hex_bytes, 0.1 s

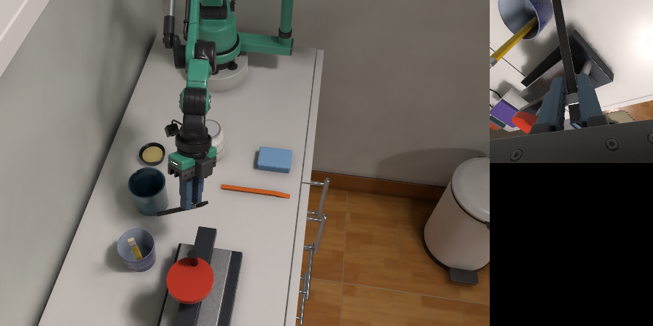R -98 722 455, -10 90 -42, 66 37 66, 13. Camera 1663, -1 81 59, 100 1 0

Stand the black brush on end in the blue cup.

7FF75E7BC86E73296AE64
